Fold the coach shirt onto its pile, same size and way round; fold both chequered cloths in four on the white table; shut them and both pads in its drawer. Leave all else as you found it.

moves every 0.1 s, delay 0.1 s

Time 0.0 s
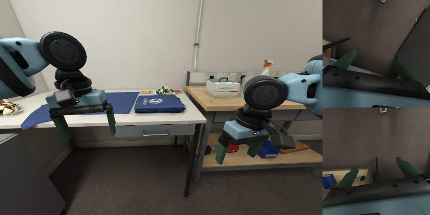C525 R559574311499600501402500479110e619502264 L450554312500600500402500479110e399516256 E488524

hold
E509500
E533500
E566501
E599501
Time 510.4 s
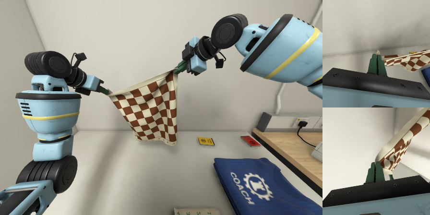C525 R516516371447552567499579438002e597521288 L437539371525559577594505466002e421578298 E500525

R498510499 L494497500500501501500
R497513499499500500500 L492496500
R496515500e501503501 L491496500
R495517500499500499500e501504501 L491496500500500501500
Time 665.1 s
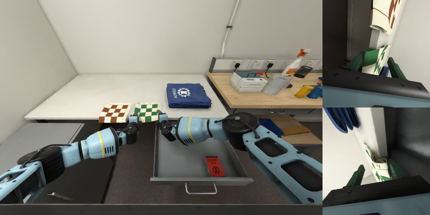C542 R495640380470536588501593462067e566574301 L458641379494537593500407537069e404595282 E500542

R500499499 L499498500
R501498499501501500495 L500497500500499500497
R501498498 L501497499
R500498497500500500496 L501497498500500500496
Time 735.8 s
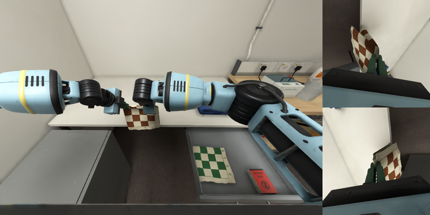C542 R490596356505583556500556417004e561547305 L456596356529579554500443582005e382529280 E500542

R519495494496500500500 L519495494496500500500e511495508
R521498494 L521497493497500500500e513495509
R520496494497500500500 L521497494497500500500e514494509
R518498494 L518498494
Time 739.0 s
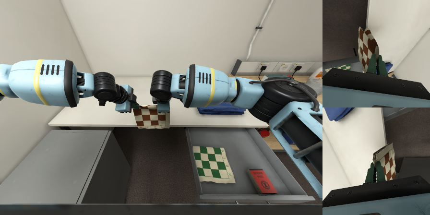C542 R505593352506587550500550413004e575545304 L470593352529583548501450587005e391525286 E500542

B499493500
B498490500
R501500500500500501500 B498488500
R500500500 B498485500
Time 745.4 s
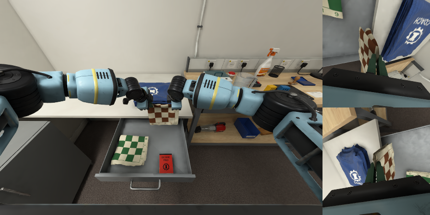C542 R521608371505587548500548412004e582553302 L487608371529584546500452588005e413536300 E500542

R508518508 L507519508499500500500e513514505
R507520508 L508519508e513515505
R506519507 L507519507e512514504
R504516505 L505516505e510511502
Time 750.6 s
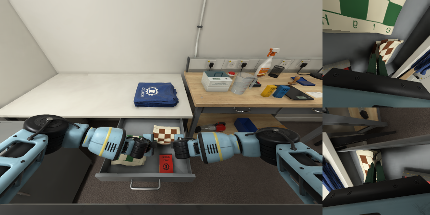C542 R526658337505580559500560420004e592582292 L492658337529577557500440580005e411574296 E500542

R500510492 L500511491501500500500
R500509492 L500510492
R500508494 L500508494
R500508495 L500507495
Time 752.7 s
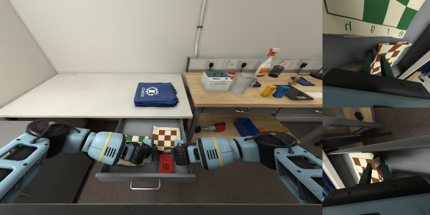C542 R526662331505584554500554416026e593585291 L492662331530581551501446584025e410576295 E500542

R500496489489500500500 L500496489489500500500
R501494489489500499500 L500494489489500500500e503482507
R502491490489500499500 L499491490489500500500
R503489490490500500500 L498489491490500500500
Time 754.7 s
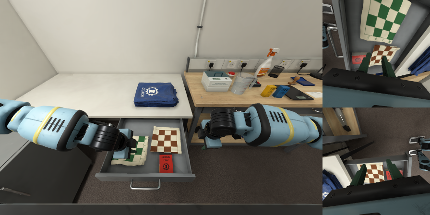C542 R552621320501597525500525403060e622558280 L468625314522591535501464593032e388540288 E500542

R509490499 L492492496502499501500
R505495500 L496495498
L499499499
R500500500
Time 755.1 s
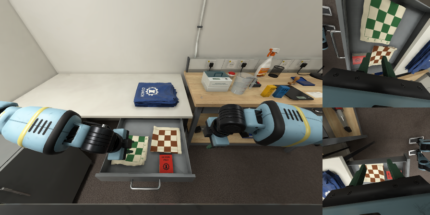C542 R556618319500597525500525403060e626556276 L466622312521590537500462593032e385539285 E500542

hold
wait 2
L502502497500500501500
L504505493
L506508488501499502500
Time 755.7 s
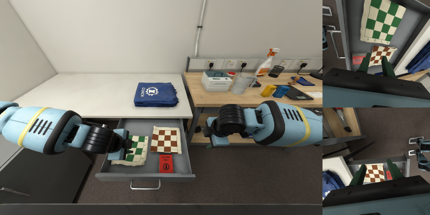C542 R556617319500597525500525403060e626556276 L466623312520591537500462593032e385539285 E500542

L508510485501498504500
L510513481501498505500e524511517
L512514479502498505497e528513519
L512516477502497506500e532517520
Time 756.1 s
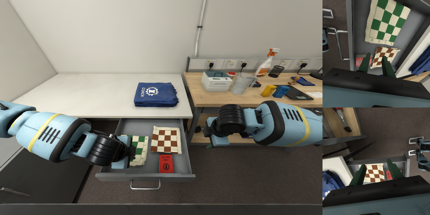C542 R556618319500597525500525403060e626556276 L470628304514591539500461592032e395544293 E500542

L512516477502497506500
L512515477502498505500
L512516477502498505500
L511516477502498505500
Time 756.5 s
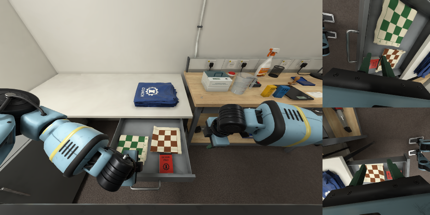C542 R556617319500597525500525403060e626556276 L474634296506591542500458591029e405551298 E500542

L510515478503498504500
L508512481504499502500e529521505
L506512483505499501500e525520502
L504512484505500500500e522521500
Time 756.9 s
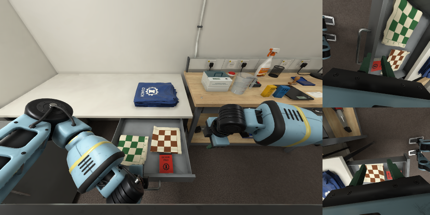C542 R556617319500597525500525403060e626556276 L479640286500589546500454589029e419561301 E500542

Re500497500 L504511485505500500500e520522498
L504511485506500500500
L505510485506500500500
L504512485505500500500
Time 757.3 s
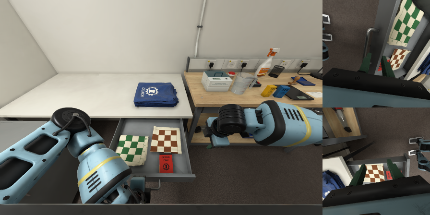C542 R556617319500597525500525403060e626555276 L481645279500584554500446584029e430574300 E500542

L503512488505500501500
L503514493505500501500
L502515498505500500500
L500515501504500500500
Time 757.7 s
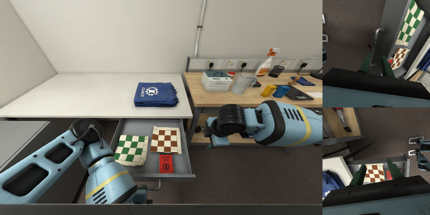C542 R556617319500597525500525403060e626555276 L482651275500580560500440580029e436582297 E500542

L500512501503500500500
L500509501e505503498
L501506501501500500500
hold
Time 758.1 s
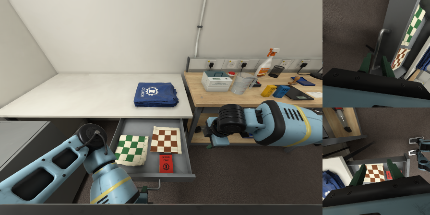C542 R556617319500597525500525403060e626555276 L483655275500577563500437577029e438584296 E500542

L500501499
hold
hold
L500502502
L500504503
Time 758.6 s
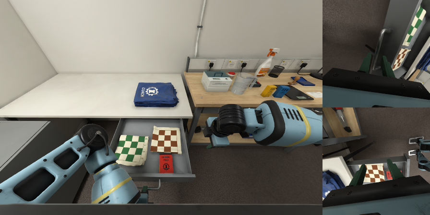C542 R556617319500597525500525403060e626555276 L483656275500577564500436577029e438584296 E500542

L500505505
L500506506
L499508508
L499510508
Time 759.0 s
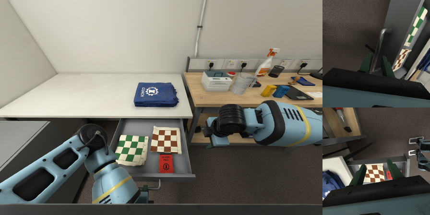C542 R556617319500597525500525403060e626555276 L483659277500577564500436577029e437584296 E500542

L500509508
L501507506e493504498
L500506505e491507497
L500504503e491506496
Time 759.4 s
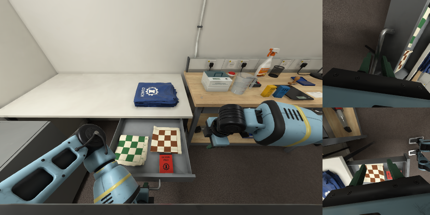C542 R556617319500597525500525403060e626555276 L483662281500577564500436577029e434586296 E500542

L500502502e495503498
hold
hold
hold
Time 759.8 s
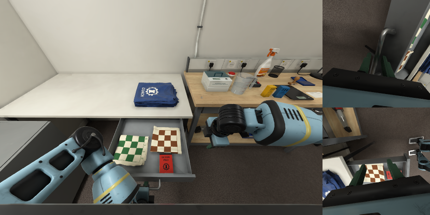C542 R556618319500597524500524403060e626555276 L483663281500577564500436577029e433586295 E500542

L500500500500500500471
hold
L500500500
hold
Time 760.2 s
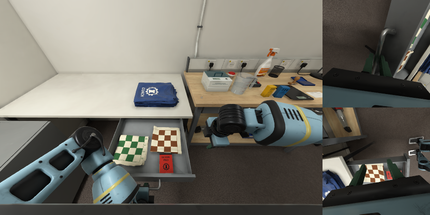C542 R556617319500597525500525403060e626555276 L483663281500577564500436577012e433586295 E500542

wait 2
L500500501
L500500504
L500500509
L500500514
L500500518
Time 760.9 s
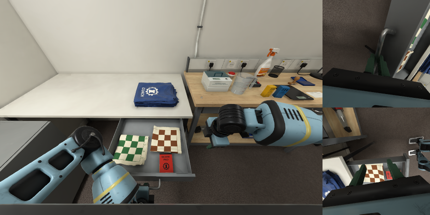C542 R556617319500597525500525403060e626555277 L483663283500577564500436577012e433586296 E500542

L500500521
L500500522
L500500522
L500500523
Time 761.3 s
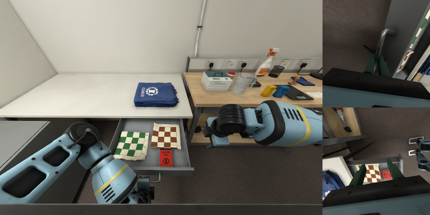C542 R556617319500597525500525403060e626555277 L483663291500577563500437577012e429581297 E500542

L500500522
L500500522
L500500522
L500500523
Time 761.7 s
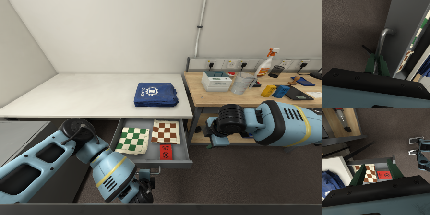C542 R556617319500597525500525403060e626555277 L483663299500578563500437578012e427578298 E500542

L500500522
L500500522
L500500521
L500500521
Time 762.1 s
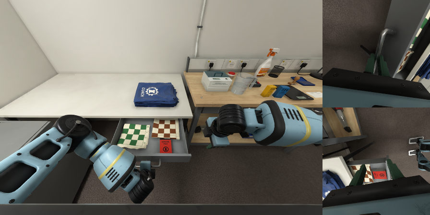C542 R556617319500597525500525403060e626555277 L483663308500578563500437578012e425575299 E500542

L500500521
L500500522
L501500522
L501500521
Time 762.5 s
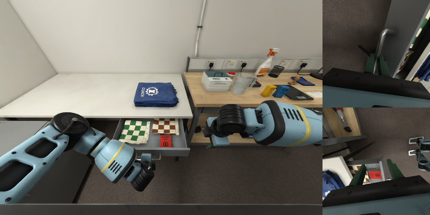C542 R556617319500597525500525403060e626555277 L483663318500578563500437578012e424573300 E500542

L500500521
L500500521
L500500521
L500500521
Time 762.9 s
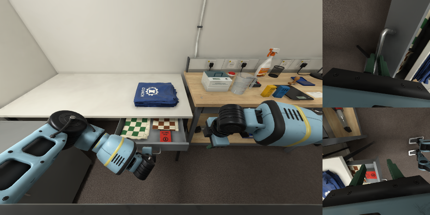C542 R556617319500597525500525403060e626555277 L483663326500578563500437578012e423571300 E500542

L501500521
L501500521
L500500521
L500500521
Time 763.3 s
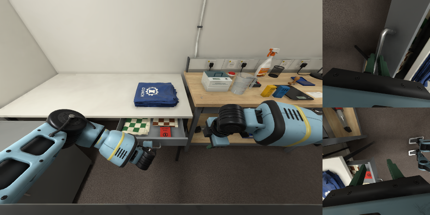C542 R556617319500597525500525403060e626555277 L483663335500578563500437578012e424570301 E500542

L500500521
L501500521
L501500521
L501500521
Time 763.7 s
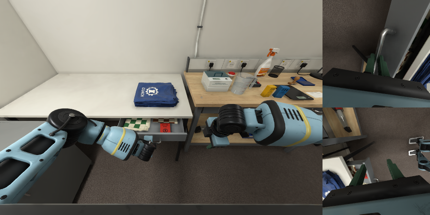C542 R556617319500597525500525403060e626555277 L483663343500578563500437578012e425570301 E500542

L500500521
L500500521
L500500521
L500500521
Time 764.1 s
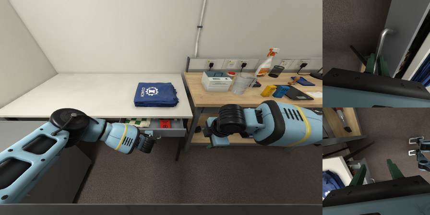C542 R556617319500597525500525403060e626555277 L483663351499578563500437578012e426570301 E500542

L500500521
L500500521
L500500520
L500500519
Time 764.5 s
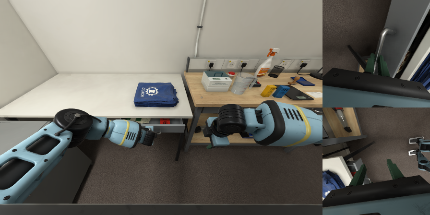C542 R556617319500597525500525403060e626555277 L484663361500578563500437578012e430571301 E500542

L500500517
L500500514
L500500511500501500500
L500500507
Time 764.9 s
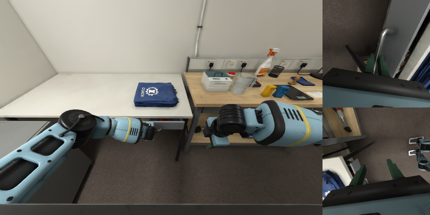C542 R556617319500597525500525403060e626555277 L484663367500578563499437578012e432572301 E500542

hold
L500500501
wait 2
L500500502
L500500503
L500500504e498505498
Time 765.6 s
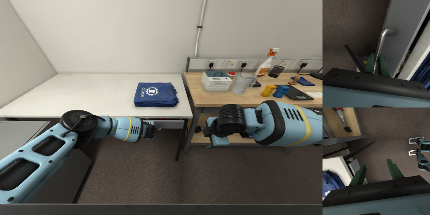C542 R556617319500597525500525403060e626555277 L484663369500578563499437578012e433572301 E500542

L500500504e497507497
L500500505e498506498
L500500505
L500500504
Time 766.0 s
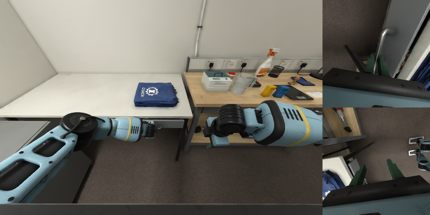C542 R556618319500597525500525403060e626555277 L484663370500578563499437578012e432574300 E500542

L500500504
L500500505
L500500505
L500500504
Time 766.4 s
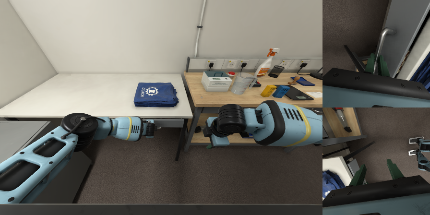C542 R556617319500597525500525403060e626555277 L484663372500578562499438578012e433575300 E500542

L500500504
L500500505
L500500505
L500500504
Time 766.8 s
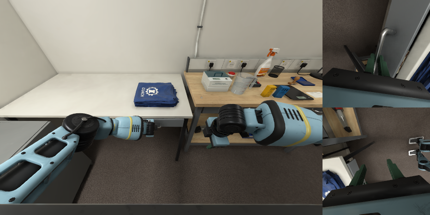C542 R556617319500597525500525403060e626555277 L484663373500578562499438578012e434575300 E500542

L500500504
L500500504
L500500504
L500500505
